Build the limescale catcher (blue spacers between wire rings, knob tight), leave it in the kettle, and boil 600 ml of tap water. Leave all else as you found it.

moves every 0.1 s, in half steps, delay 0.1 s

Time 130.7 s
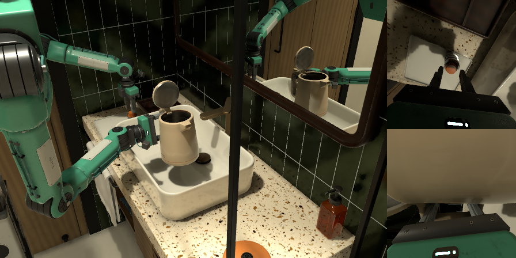C531 R475675558586500551510598484069e394666442 L420705632500600500563500422041e332621622

hold
hold
L500496497500500500478
L500496497
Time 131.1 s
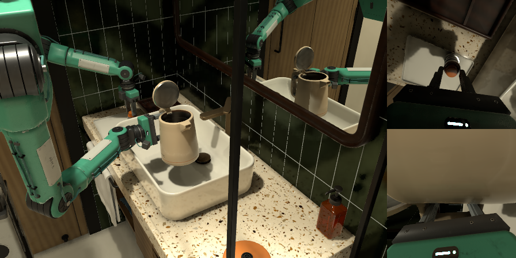C531 R475675558586500551510598484069e394666442 L420707631500600500563500422041e333621622

hold
hold
hold
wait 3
R501496496501500506500e504500501 L498466496500498500500
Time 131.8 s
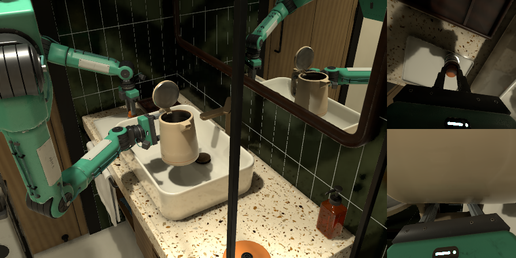C531 R475675558586500551510598484069e394666442 L420707632500600500563500422027e333621622

R502496494503500515500e506500499 L498434496500494500500
R502494494503500518500 L503406497501490498500
R499494494503498513500 L509392492500486500500
R498496496501498506500 L523390485500484500500
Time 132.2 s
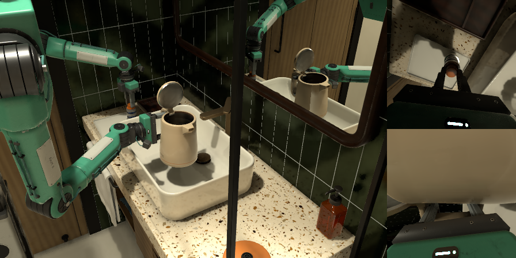C531 R475675558585509551497599488069e393666442 L421691631500600500568500426027e330614625

L535396479500480500500
L546398475500478497500
L548402472498476499500e545500508
L551402469500476500500e553502507
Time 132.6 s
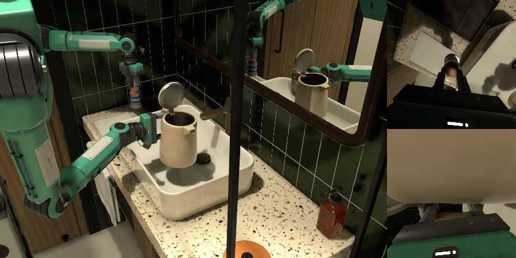C531 R476675557585509552496599488069e393666442 L430670627500600500578500438027e336613627

L551404469500476500500
L552404465501478498500
L554410461501478498500e572500504
L560418454501476498500e578478512
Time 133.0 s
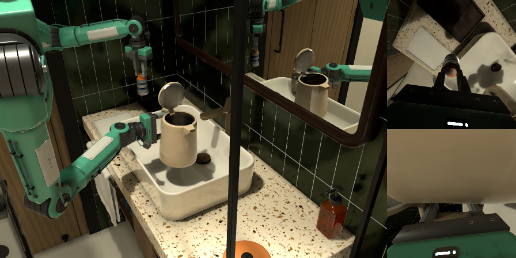C531 R475675557585509552497599488069e393666442 L441651620500600500588500452027e350613628

R498494496 L564428446498478499500e580460516
L570442436498480499500e585456512
L572456430500482500500e587458506
L573470422501482498500e593468496
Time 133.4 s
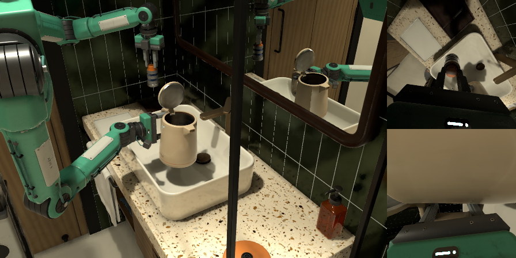C531 R475675557585509552497599488069e393665442 L455640608499600500594501465027e368605631

L572476420500484497500e593474487
L572482417498486499500e593484477
L572482417500486500500e594480473
L572486417501484498500e594484466
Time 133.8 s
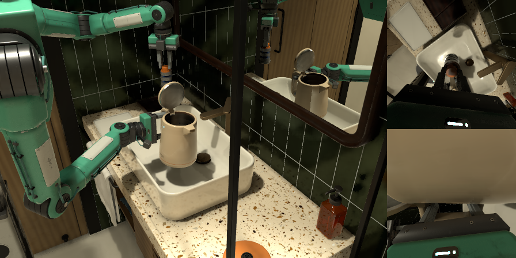C531 R475675557585509552497599488069e393665442 L471636592499600500597501476027e387601627

L575484417501484498500e591480463
L572484417498486499500e589476459
L571482418498486499500e589480451
L571484418501486498500e586492441
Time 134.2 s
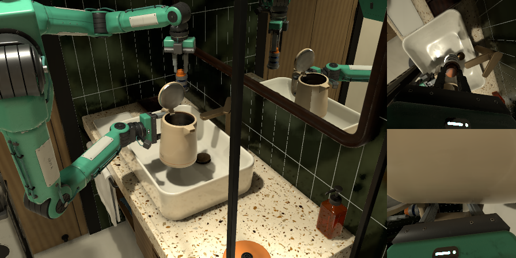C531 R475675557585509552496599488069e393665442 L487634576500600500599500487027e406596618

L572484417501486498500e584496434
L571484416501486498500e582492430
L563484412501484498500e573492428
L528486407503482497500e553486447
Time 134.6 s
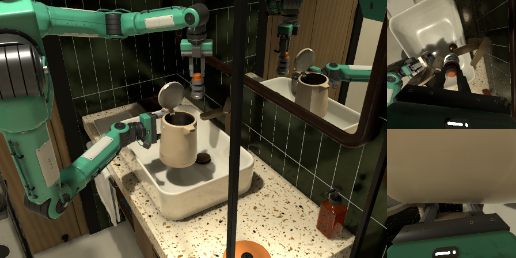C531 R476675557585509552496599488069e393666442 L502632559500600501600500498027e422595604

L490488404505482497500e534480468
L449494413507482495500e512492489
L425496424507484495500e502492501
L416500435508486496500e498486509
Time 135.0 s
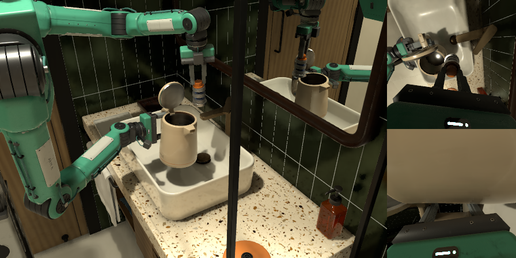C531 R475675557585509552497599488069e393665442 L494631541503600505599497511027e426593601

L423498443508488496500e502492501
L438500453507490498500e503502497
L456498465504494498500
L477498481
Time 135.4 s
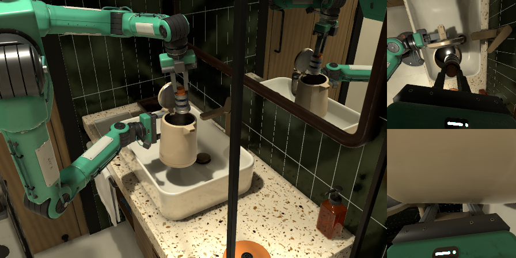C531 R475675557585509552496599488069e393666442 L482631532504599510598494517027e427592601

hold
hold
L498496499
hold
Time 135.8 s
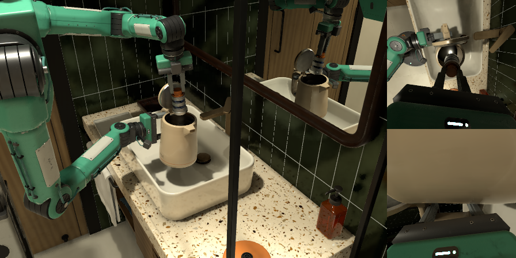C531 R475675557585509552496599488069e393666442 L481631531504599510598494518027e426592601

hold
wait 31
L502520491
L504548488
L505574494
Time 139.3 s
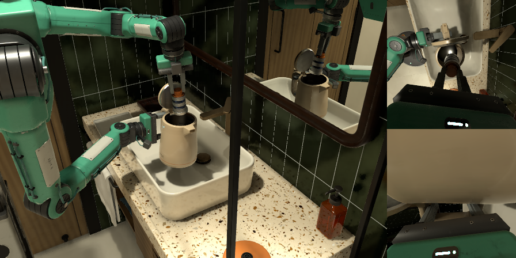C531 R475675557585509552497599488069e393666442 L481634530504599510598494517027e426595600

L505586504
L501594508
L500594510e484538497
L501592508e485534496
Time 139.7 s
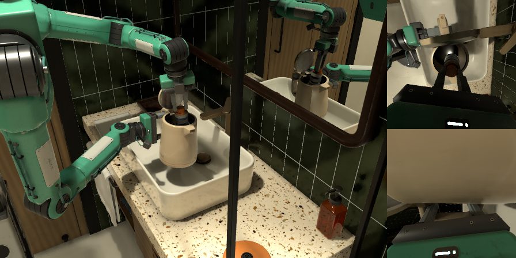C531 R476675557585509552496599488069e393666442 L483653531504599510598494518027e423604599

L502586507e488534493
L501572506e489530491
L499556504e493524492
L499536502
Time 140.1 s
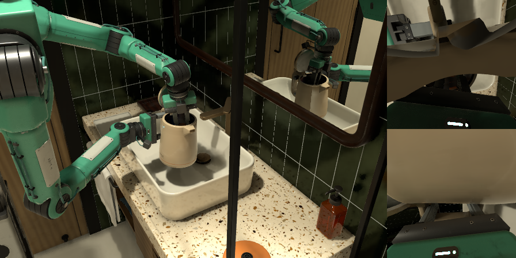C531 R475675557585509552496599488069e393665442 L483671533504599510598494518027e420610598

L498524499
L498510499
hold
hold
